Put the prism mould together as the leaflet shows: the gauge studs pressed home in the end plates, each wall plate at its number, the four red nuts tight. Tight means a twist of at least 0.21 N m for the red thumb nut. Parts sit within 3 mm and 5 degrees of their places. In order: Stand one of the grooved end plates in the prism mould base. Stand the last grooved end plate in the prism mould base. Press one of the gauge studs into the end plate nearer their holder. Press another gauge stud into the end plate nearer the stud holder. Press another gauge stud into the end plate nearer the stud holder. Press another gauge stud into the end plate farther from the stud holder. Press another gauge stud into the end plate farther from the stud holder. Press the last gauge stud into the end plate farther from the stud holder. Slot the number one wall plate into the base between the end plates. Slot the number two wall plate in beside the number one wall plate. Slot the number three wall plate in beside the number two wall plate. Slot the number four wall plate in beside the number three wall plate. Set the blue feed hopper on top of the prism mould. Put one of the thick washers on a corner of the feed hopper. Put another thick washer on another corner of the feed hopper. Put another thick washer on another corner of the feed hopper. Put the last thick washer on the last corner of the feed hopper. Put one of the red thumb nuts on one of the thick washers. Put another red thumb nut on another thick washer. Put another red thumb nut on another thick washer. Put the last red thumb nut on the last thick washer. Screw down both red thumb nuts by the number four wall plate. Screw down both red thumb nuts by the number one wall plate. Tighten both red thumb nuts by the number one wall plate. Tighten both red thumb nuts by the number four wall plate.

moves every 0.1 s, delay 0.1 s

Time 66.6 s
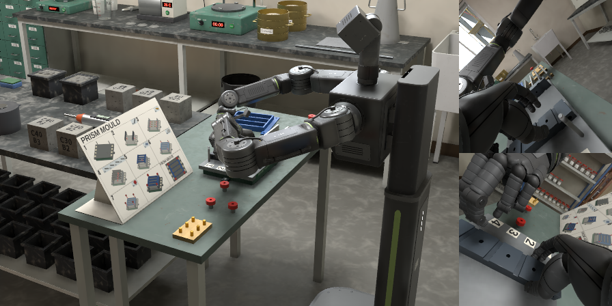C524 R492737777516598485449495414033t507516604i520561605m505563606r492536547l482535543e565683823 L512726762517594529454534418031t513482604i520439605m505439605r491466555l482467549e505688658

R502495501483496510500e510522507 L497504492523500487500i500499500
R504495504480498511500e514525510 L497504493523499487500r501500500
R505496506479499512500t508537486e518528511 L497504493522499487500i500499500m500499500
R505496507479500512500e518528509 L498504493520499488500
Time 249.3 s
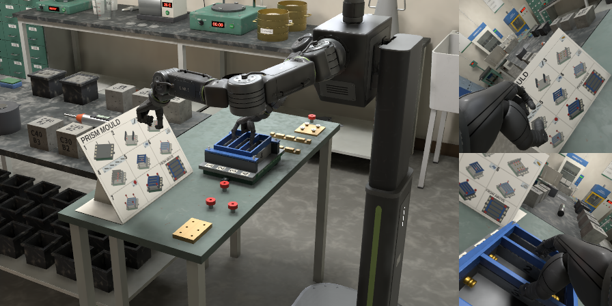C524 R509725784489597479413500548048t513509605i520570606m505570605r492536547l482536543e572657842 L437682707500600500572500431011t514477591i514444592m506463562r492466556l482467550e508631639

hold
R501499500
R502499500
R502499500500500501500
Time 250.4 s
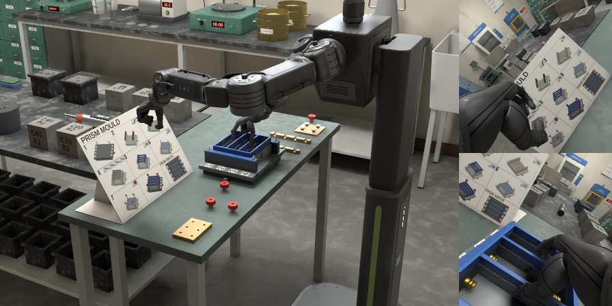C524 R508726784488597479413500549048t513509605i520570606m505570605r492536547l482536543e572658842 L438682707500600500572500431011t514477591i514444592m506463562r492466556l482467550e508631639

R501500500t501516498i499492499m500492498
R501499500t500501500i500500501m500499500e496497499
R502498500t500499500i500501500m500501500
R502496500t500499500i500502500m500502500
R502492500t500499500i500502500m500502500
R502487500t500498500i500503500m500502500
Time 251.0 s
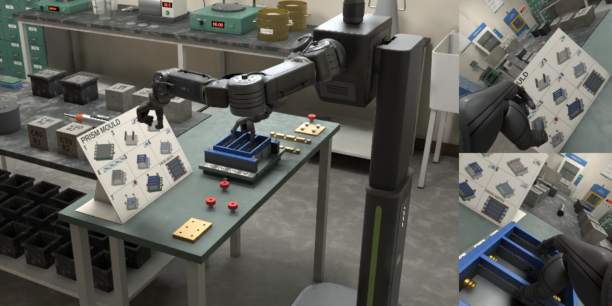C524 R508725783488597479413500549053t513506604i520572606m505572605r492536547l482536543e571656842 L438682707500600500572500431011t514477591i514444592m506463562r492466556l482467550e508632639

R502484501t500492500i500508500m500507500r500500501l500498502
R501484501m500508500r500498505l500499502
R501488501t500496500i500503500m500505500l500498505
Rm500501500r500499503l500499503
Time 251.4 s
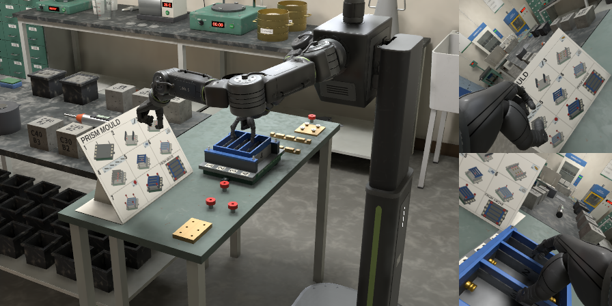C524 R508721784488597479413500549066t513500605i520579606m506578606r492535549l482534544e571655843 L438681707500600500572500431011t514477591i514444592m506463562r492466556l482467550e508632639

Rr500500502
Rr500500502l501500501
hold
Rr500500502l500500501
R503499503500499500500t500505500i500497500m500495500r500500502l500500502
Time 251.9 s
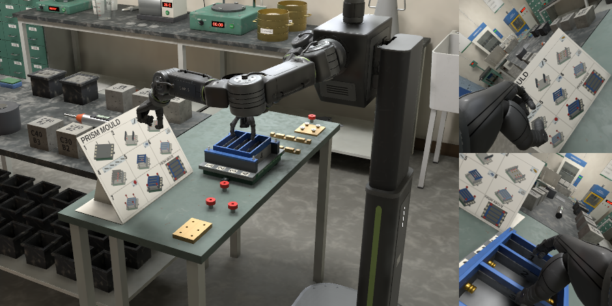C524 R508720784488597479413500549067t512499605i520579606m506579606r492534554l482533548e571654844 L438682707500600500572500431011t514477591i514444592m506463562r492466556l482467550e508632639

R507498508501496500500t500511500i500491500m500489500
R514497517502492500500t500512500i500491500m500488500
R522495527502486501500t500511500i500491500m500488500e528481524
R529494536503482501500t500510500i500491500m500495500e539474530
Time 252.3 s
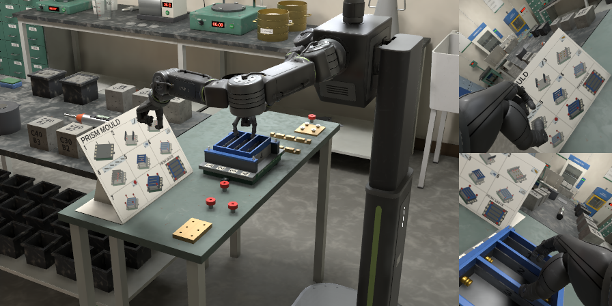C524 R512719788489597480409499542043t513511605i520569606m506566606r492534555l482533550e576651848 L437682707500600501572500431011t514477591i514444592m506463562r492466556l482467550e508632639

R533493542503479501500t500503500i500496500m500494500e548470532
R536493546504477501500t500503500i500495500e553468529
R537493547504477501500t500502499i500496499m500497499
R537494547504476501500t501512498i499491498m500494498r500500498l500500499
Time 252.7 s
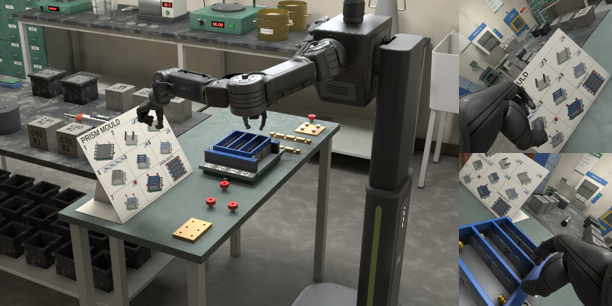C524 R523717803493598482402496518032t513517604i520562606m506561605r492534555l482533550e593641858 L438681707500600501572500431011t514477591i514444592m506463562r492466556l482467550e508632639

R537496547503476500500t500502499i500497499m500499499r499500500l500499500
R537497547503476500500t500499500i500501500m500501500l500500501e551473509
R537498547503476500500m500503501r500500501e546475505
R534499542503479501500t500497501e533473503
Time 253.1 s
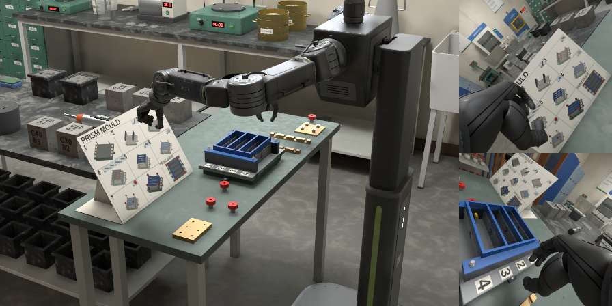C524 R533716816497599484400496494027t513520604i520559605m506559604r491534555l482533550e607634861 L438681707500600501572500431011t514477591i514444592m506463562r492466556l482467550e508632639

R527499535503483501500e519474501 Le499501501
R521499529502487501500e508475499
R517499525502488500500e512487499
R517500525503489500500e518498498
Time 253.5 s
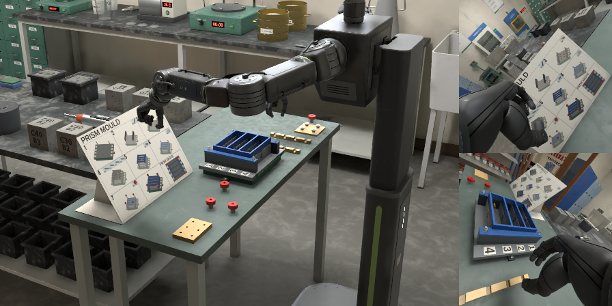C524 R543716829499599487404495472030t513518604i520560605m506561605r492534555l482533550e618625862 L438681707500600500572500431011t514477591i514444592m506463562r492466556l482467550e508632639

R520501527503486501500e532514496 Le499500501
R525502531503483501500e538521494 Le499498501
R530506536502479501500e534521493
R532511539503477502500
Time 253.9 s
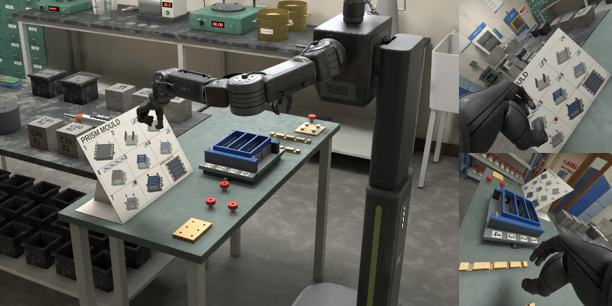C524 R551717839501600491410497456030t513518604i520560605m506561605r492534555l482533550e629630860 L438681707500600500572500431011t514477591i514444592m506463562r492466556l482467550e508631639

R532519540503476502500
R531526539504476502500
R530531538504476501500
R530533537504476501500
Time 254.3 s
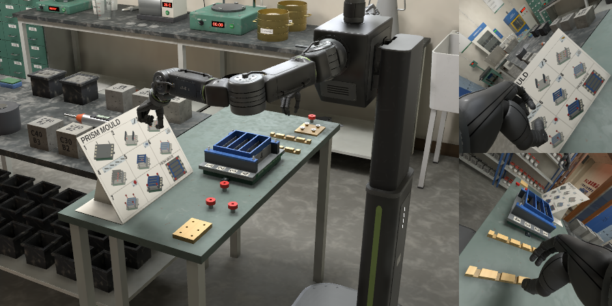C524 R561725852501600494426497433030t513518604i520560605m506561605r492534555l482533550e631634860 L438681707500600500572500431011t514477591i514444592m506463562r492466556l482467550e508631639

R529533536504477501500
R528531534504478501500
R523526528504481501500
R518520521503486501500
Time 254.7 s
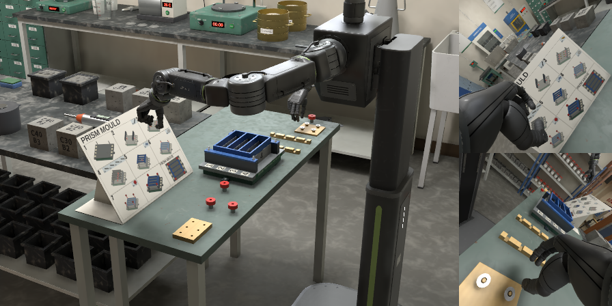C524 R570735864500600498445499417030t513518604i520560605m506561605r492534555l482533550e625640860 L438681707500600500572500431011t514477591i514444592m506463562r492466556l482467550e508631639

R511512513502491500500
R506506506
hold
hold
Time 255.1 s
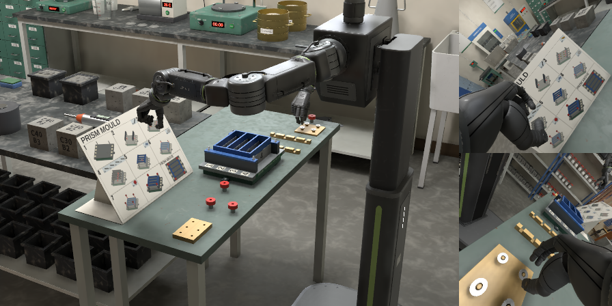C524 R573739868500600500451500413030t513518604i520560605m506561605r492534555l482533550e623642860 L438681707500600500572500431011t514477591i514444592m506463562r492466556l482467550e508631639

R501500500501500500500
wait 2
R501504499
R500509499
R500514499
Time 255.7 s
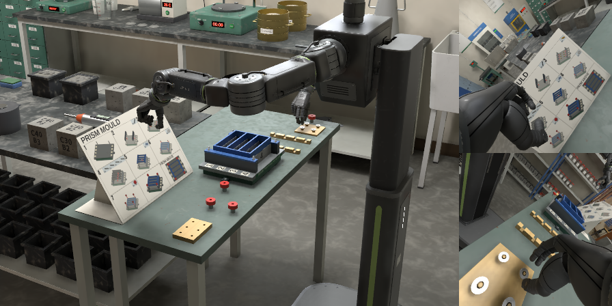C524 R573739868500600500451500413030t513518604i520560605m506561605r492534555l482533550e622643860 L438681707500600500572500431011t514477591i514444592m506463562r492466556l482467550e508631639

R499516499t500503500i500498500m500497500
R501514500t500506500i500496500m500495500e495513497
R501510499e498511497
R501506499t500505500i500496500m500495500
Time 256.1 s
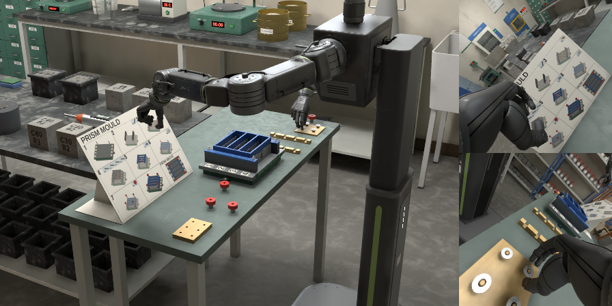C524 R572744868500600500451500413023t513521605i520557605m506557605r492534555l482533550e620647859 L438681707500600500572500431011t514477591i514444592m506463562r492466556l482467550e508631639

Rt500504500i500496500m500495500
Rt500504500i500496500m500495500
Rt500504500i500496500m500495500
Rt500499500i500496500m500500499
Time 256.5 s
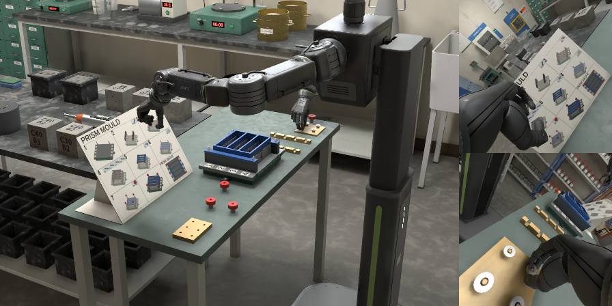C524 R572746868500600500451500413015t513525605i520553605m506553606r492534555l482533550e620648859 L438681707500600500572500431011t514477591i514444592m506463562r492466556l482467550e508631639

R501499500t500502499i499500500m500498499
R501498500t500508498i500499500m500497499r500500499l501500499
R501496500t501512497i500498499m499495499r500500497l501500498
R499491498t500509498
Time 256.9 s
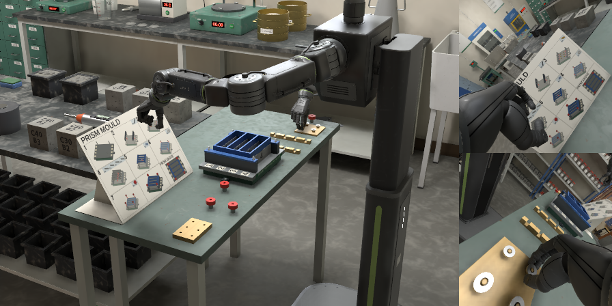C524 R572745868500600500451500413014t513526605i520552606m506552606r492534555l482533550e621647859 L438681707500600500572500431011t514477591i514444592m506463562r492466556l482467550e508631639

R496484495t500507498i499497499l500500498
R489476488r500500498l500500498
R480470479r500500498l500500498
R471465470
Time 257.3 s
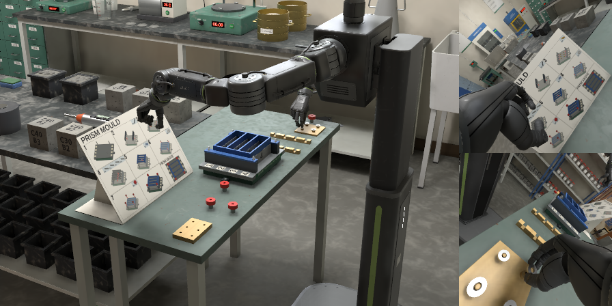C524 R570740865500600501451501413013t513526604i520552605m505552606r492534552l482533547e623643860 L438681707500600500572500431011t514477591i514444592m506463562r492466556l482467550e508631639

R464463463r500501498l500500498
R460462459500500501500e495486503
R457462457t500508498i500497499m500494498r500501498l500501498e487485504
R456464456i500496499e480487504
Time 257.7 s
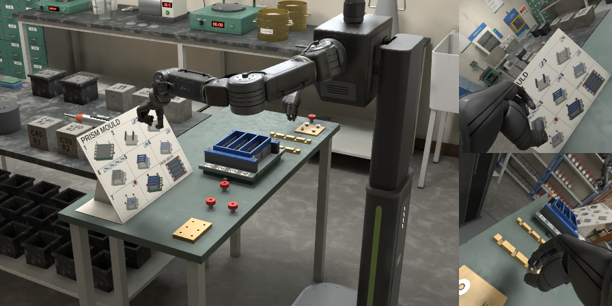C524 R558728854500600501451501413013t513526604i520552605m505552606r492534550l482533545e623638861 L438681707500600500572500431011t514477591i514444592m506463562r492466556l482467550e508631639

R456468455t500510497m500494497r500501498e476492503
R455474454t500508498i499497499l500501499e469496502
R453482452t499507498i499498499m500495498e460500500
R452489451e452501498
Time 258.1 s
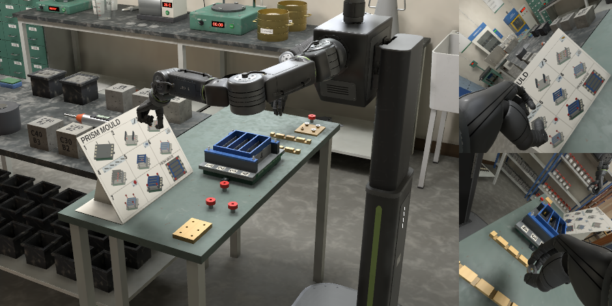C524 R543718839500600501451501413013t513526604i520551605m505552605r492535548l482535544e613636862 L438681707500600500572500431011t514477591i514444592m506463562r492466556l482467550e508631639

R451495450t500508498e447502495
R450498449t500509498m500494498e443503491
R450499449t501510497i500497499m500494497e442503487
R450499449e440505482
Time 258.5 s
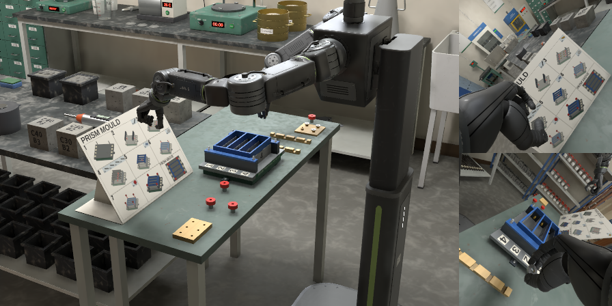C524 R526716822501600501451501413013t512526605i519552605m505552606r492535548l482535543e595636859 L438681707500600500572500431011t514477591i514444592m506463562r492466556l482467550e508631639

R450499449r499501499l500500499e441504478
R450499449e443505474
R450500449e443505469
R450500449e444507464
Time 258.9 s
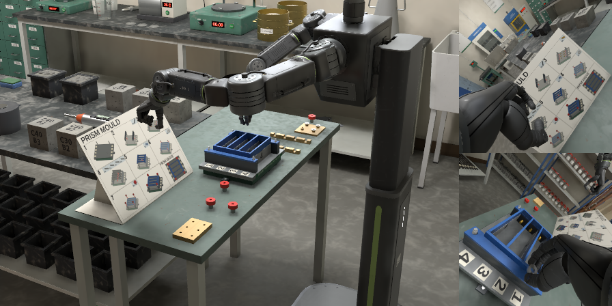C524 R509716806501600501451501413012t513527604i520551605m505552605r491536547l481535543e575637851 L438681707500600500572500431011t514477591i514444592m506463562r492466556l482467550e508631639

R450500449e447508460
R450502450e451511456
R451504451e455515452
R454508454e460518449
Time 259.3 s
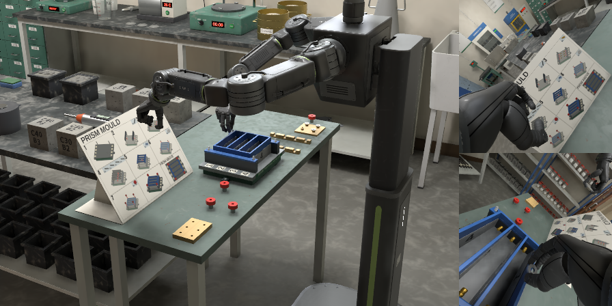C524 R492717789501600501452501413012t513527604i520551605m505552605r491536547l481535543e559640837 L438682707500600500572500431011t514477591i514444592m506463562r492466556l482467550e508631639

R461513460
R470515470
R482514481
R492511491
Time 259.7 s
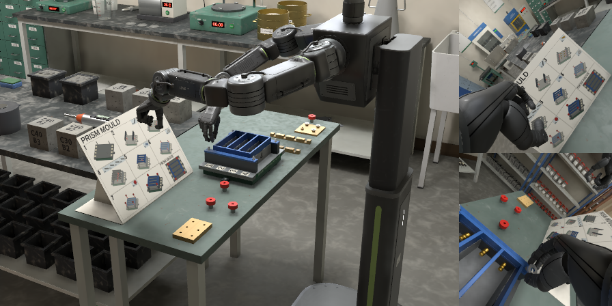C524 R479721776501600501452501413012t513527604i520551605m505552605r491536547l481535543e550647823 L437682707500600500572500431011t514477591i514444592m506463562r492466556l482467550e508631639

hold
Rt499508498m500494498
R501500500t499506498i499498499m500495498r500500501l501500501
hold
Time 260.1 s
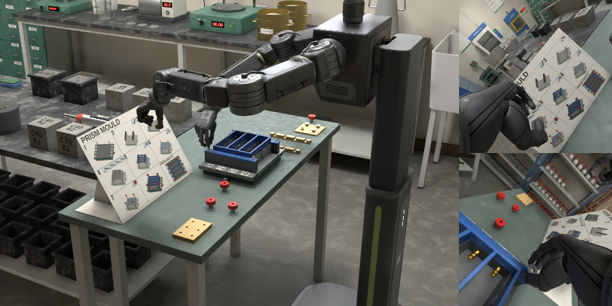C524 R477723774500600501451501413013t513526604i520551605m505552605r491536547l481535543e549648821 L438681707500600500572500431011t514477591i514444592m506463562r492466556l482467550e508631639

Rt500507498i500498500r500499501
Ri500499500
R502499501501500501500
R502500501501500502500
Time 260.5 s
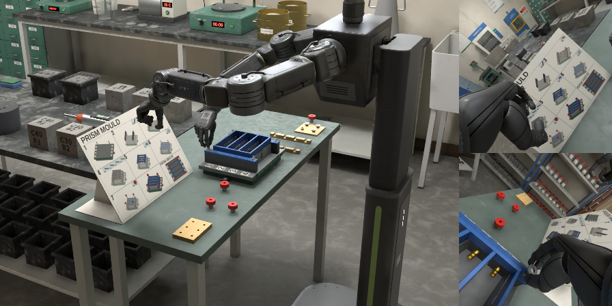C524 R477723774500600501451501413013t512526604i520551605m505552605r491535548l482535544e549648821 L438682707500600500572500431011t514477591i514444592m506463562r492466556l482467550e508631639

R503501500501500503500
R504502500502500504500
R504503500502500504500
R504504500502500504500
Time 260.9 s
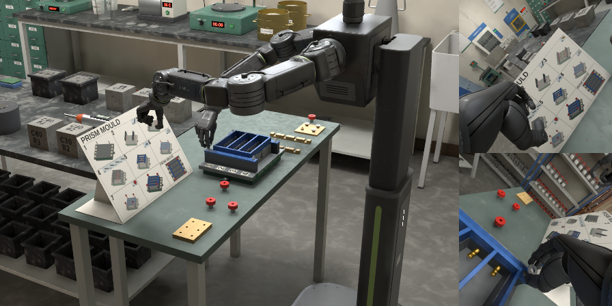C524 R477724774497600503451501413013t512526604i520552605m505552605r491535548l482535544e549648822 L438681707500600500572500431011t514477591i514444592m506463562r492466556l482467550e508631639

R503505500
R502505500
R502504501
R502503501t501507498
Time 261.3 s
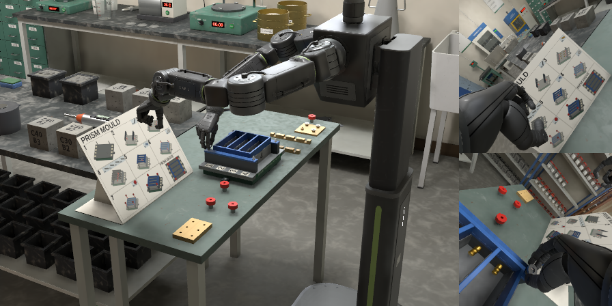C524 R478726774494600504451500413013t512526604i520552605m505552605r491535548l482535544e550649822 L438681707500600500572500431011t514477591i514444592m506463562r492466556l482467550e508631639

hold
hold
R501499500
hold
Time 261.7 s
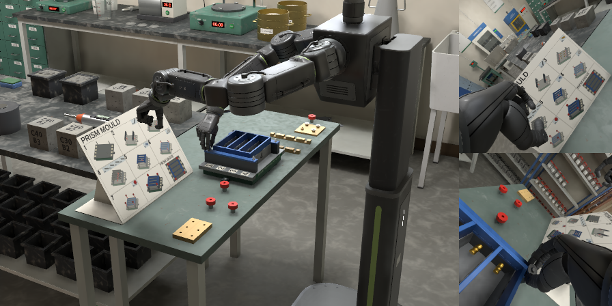C524 R478727774494600504451500413013t513526604i520552605m505552605r491535548l482535544e550649822 L438682707500600500572500431011t514477591i514444592m506463562r492466556l482467550e508631639

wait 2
R502500501t500504499m500497499
R502501501t500501500i500501500m500500501
Rt500499500m500501500
Rt500498500i500502500m500502500
